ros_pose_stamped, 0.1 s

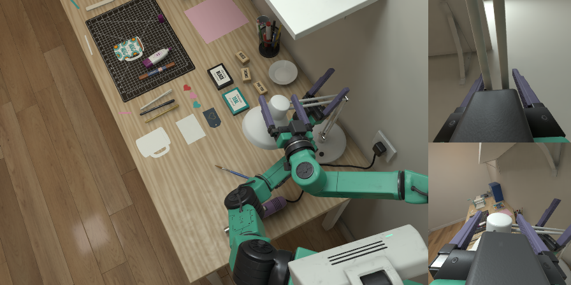R 489 259 436, 84 53 -15, 46 -82 -34, 80. L 603 128 400, 37 -38 85, -71 -71 -1, 58. Camera -66 151 1423, 36 21 -91, 31 -95 -10
right_pose: {position: {x: 0.4892, y: 0.2587, z: 0.4359}, orientation: {x: -0.753, y: -0.081, z: -0.587, w: 0.286}}
right_gripper: {position: 0.0800}
left_pose: {position: {x: 0.6033, y: 0.1277, z: 0.4002}, orientation: {x: 0.252, y: -0.109, z: 0.889, w: 0.366}}
left_gripper: {position: 0.0582}

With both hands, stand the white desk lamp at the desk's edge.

right_pose: {position: {x: 0.4874, y: 0.2591, z: 0.4318}, orientation: {x: -0.753, y: -0.081, z: -0.586, w: 0.286}}
left_pose: {position: {x: 0.6074, y: 0.1234, z: 0.4100}, orientation: {x: 0.255, y: -0.109, z: 0.889, w: 0.365}}
